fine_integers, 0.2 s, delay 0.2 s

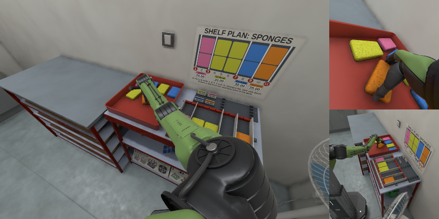R 663 -504 25, -3 -4 -100, 74 -67 0, 96, tips 15 -11 123, 21 106 124, 4 107 125, -13 104 122. Base. Head -49 46. Camera 103 -61 617, 46 -52 -72, -75 -66 0
66294,-50361,2548,28509,12609,-716,9600,1492,-1146,12325,2107,10616,12355,370,10680,12451,-1255,10395,12160,0,0,0,-8508,7982

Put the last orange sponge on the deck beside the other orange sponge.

66362,-50362,7976,28476,12577,-863,9600,1495,-723,12432,2110,10470,12419,370,10603,12465,-1254,10230,12172,-1,0,0,-8498,7982
